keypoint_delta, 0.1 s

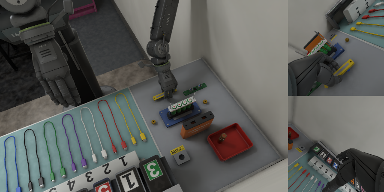R -200 395 281, 0 100 0, 40 0 -92, 81, tips 13 -10 103, 18 89 104, 3 90 105, -11 90 102, -24 88 86. L 42 757 471, 0 100 1, -40 -1 92, 13, tips 13 -27 104, 20 -53 105, 6 -53 105, -8 -34 53, -17 -33 48. Base. Camera 774, -5 85 52, 100 6 0

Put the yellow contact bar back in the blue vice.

R500500500500500500500500500 L499495500506501489496501513t501484494i499508497m499509496r500500498l500500498 B500500500
